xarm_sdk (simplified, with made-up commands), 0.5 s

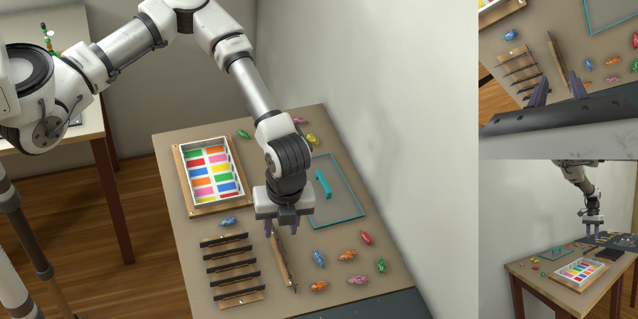R 631 -214 97, 0 0 -100, 97 -26 0, 40. Base. Camera 303 -786 1071, 25 60 -76, 93 -38 0
arm.set_servo_cartesian([631.4, -214.1, 96.7, 179.9, -0.2, 75.2])
arm.set_gripper_position(312)
base.move(0.0, 0.0, 0.0)

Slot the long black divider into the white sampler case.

arm.set_servo_cartesian([634.5, -255.2, 76.4, 179.5, 0.3, 82.7])
base.move(-0.1, 0.1, 0.0)
